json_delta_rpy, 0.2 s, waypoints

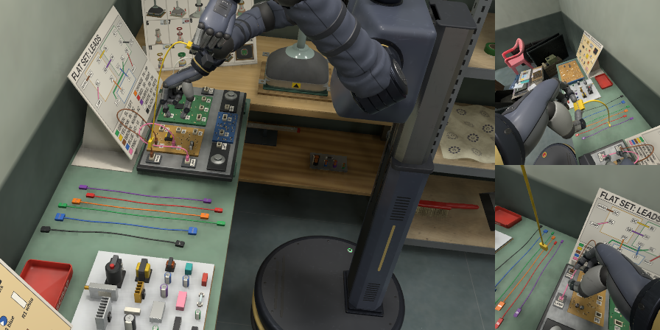R 539 13 968, 1 35 -94, 100 -1 0, 13, tips 15 27 124, 16 66 125, 7 44 74, -10 40 66, -21 39 59. L 477 126 1236, 42 0 -91, -1 -100 0, 8, tips 18 -32 106, 17 -65 107, 6 -45 62, -10 -42 56, -22 -42 51. Base. Camera 308 1279 1899, 1 -76 -65, -99 -8 7

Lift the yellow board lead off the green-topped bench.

{"right": {"grip": 0.13, "thumb": {"thumb_x": 0.0, "thumb_y": 0.6, "thumb_z": 0.2}, "index": {"index_x": -0.1, "index_y": -0.2, "index_z": 0.0}, "middle": {"middle_x": 0.0, "middle_y": 0.1, "middle_z": 0.2}, "ring": {"ring_x": 0.0, "ring_y": 0.0, "ring_z": -0.4}, "little": {"little_x": 0.2, "little_y": 0.0, "little_z": 0.7}}, "left": {"position": {"x": 0.0, "y": 0.0, "z": 0.1}, "grip": 0.00, "thumb": {"thumb_x": 0.6, "thumb_y": -4.3, "thumb_z": -1.7}, "index": {"index_x": 0.7, "index_y": 5.0, "index_z": -2.1}, "middle": {"middle_x": 0.0, "middle_y": 0.4, "middle_z": 0.3}, "ring": {"ring_x": -0.2, "ring_y": -0.2, "ring_z": -0.2}, "little": {"little_x": 0.4, "little_y": 0.0, "little_z": -0.1}}}
